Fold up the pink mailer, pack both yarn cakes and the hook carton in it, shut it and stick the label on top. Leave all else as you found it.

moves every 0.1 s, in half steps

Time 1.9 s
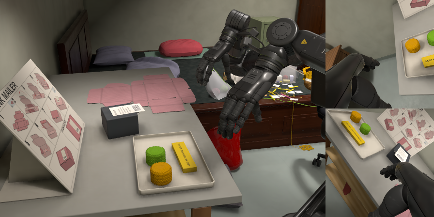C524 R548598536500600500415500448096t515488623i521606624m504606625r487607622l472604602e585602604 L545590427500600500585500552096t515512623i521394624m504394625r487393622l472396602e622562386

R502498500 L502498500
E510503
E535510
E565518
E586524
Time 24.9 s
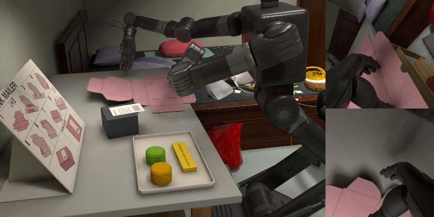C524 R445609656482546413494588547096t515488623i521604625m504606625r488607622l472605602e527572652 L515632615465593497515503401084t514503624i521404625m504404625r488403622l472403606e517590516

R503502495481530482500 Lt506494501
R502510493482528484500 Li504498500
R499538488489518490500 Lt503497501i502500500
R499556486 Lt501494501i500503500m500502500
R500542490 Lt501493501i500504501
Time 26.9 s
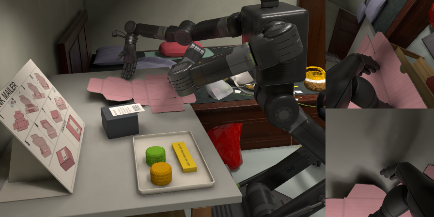C524 R445618654470538412512593536096t515488623i521604625m504606625r488607622l472605602e527576651 L515632616465594497514503401083t513503624i519405625m504405625r488403622l472403606e517590516

R500502492 Lt503497500
R494510475 Li502500500
R489514455498500499500 Lt502498500
R484510442 Lm500499500
R484502440
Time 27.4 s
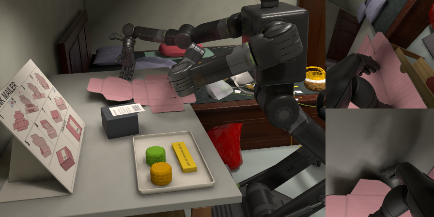C524 R442620646471537412512593535096t515488623i521604625m504606625r488607622l472605602e527580649 L515632616465594498514503401084t512504624i519405625m504405625r488403622l472403606e517590516

R483500438e496518484
R487498446500498502500t500510502i500496501m500496500r500496500l500497502e500520490
R498498467498492511500t500515502i500497501m500490500r500490500l500493504e513530501
R509496487496488519500t500516501i500501500m500488500r500488500l500491505e526542512
R516496500494486526500t500511500m500488500r500489500l500501499e534544523
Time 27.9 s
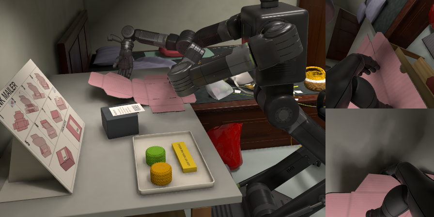C524 R441620637472534410502594535080t515504625i521603625m504595625r488596622l472598606e529587647 L515632616465594497514503401084t512504624i519405625m504404625r488403622l472403606e517591516

R519496502494486526500t500504500m500488500r500489500
R519498502493486524500t500503500m500495500r500495500 L499516494
R517498502495486524500t500504500i500499501m500499500r500501500l500504498
R517498502495486524500t500511500i500495502l500502499
R517498502495486524500
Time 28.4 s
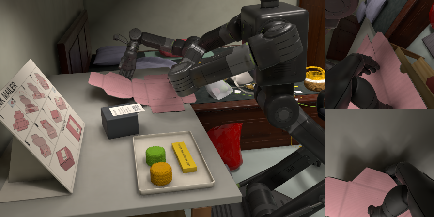C524 R445619637478525406478593529067t515514625i521602626m504588625r488591622l472604602e536595651 L515632616465594497515503401084t512504624i519405625m504404625r488403622l472403606e517590516

R517498502493486524500
R516498500493486524500t500504499i500497501m500498500r500498500
R516498500495486524500t500503499i500496500
R516498500496488526500m500497500r500497500
R516500500496488526500t500502500i500497500
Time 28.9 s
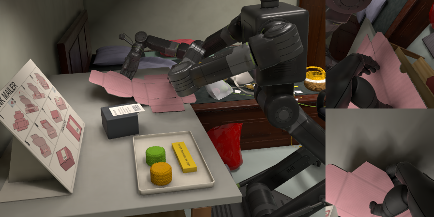C524 R450618638484517403456587522056t515520624i521596626m504586625r488589622l473602603e542601653 L515632616465593497515503401084t512504624i519405625m504404625r488403622l472403606e517591516

R515500501493486524500t500488501i500489499m500499500r500497500l500489505
R515500501493486524500i500487499l500488505
R515498501495484524500t500501500i500505499m500496500r500497500l499500500
R512494499500482518500t500508500i500512500m500490500r500492500l500504499
R508492498503480514500t500510500m500488500r500488500l500500501
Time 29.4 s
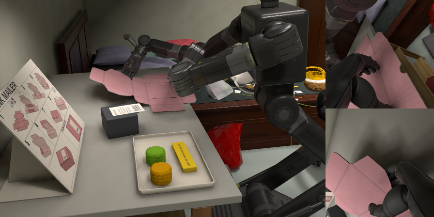C524 R453618638494512401440579513058t515516625i521596626m504582626r488584622l472598606e544604654 L515632616465593497515503401084t512504624i519405625m504404625r488403622l472403606e517591516

R505492497507480511500t500501500i500492500m500500499r500499500l500491504
R505494497507480511500t501511498i500483500m500501499r500503500l500487503
R505492497507480511500t502524493i500478499m500498498
R505492497507480511500t503530490i499481498m500493498
R505492495507480511500t502519493i499488499m500494499
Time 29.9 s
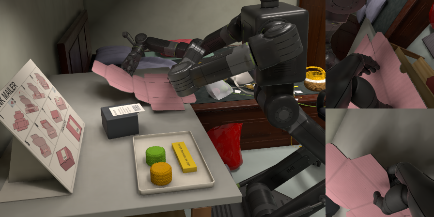C524 R455617637511518402430571505015t518545617i520574625m504575623r488582622l473584609e540599653 L515632616465594497515503401084t512504624i519405625m504404625r488403622l472403606e517591516

R505494497507480511500t501514495i500485497m500487499r500495500l500495500
R505492497507480511500t497474508i501500501m500499502r500491500l500491500
R505492497507480511500t497480509i501504501m500502502r500497500l500497500
R503494497506486509500t498487506i500506501m500499501r500495500l500495500
R501496496504490507500t499499501m500496500r500495500l500495500
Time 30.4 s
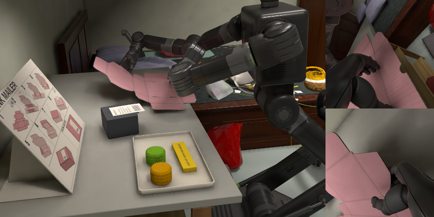C524 R456616637523525406424565498026t515531624i521574625m504570625r488574622l473576609e536593653 L515632616465594497515503401084t512504624i519405625m504404625r488403622l472403606e517591516

R501498496503492505500t500503500m500495500
R501498496503494503500m500501500r500494500l500495500
R501498498503494503500r500494500l500495500
R500498498503494505500t500502500r500494500l500495500
R500496498505494505500r500494500l500495500
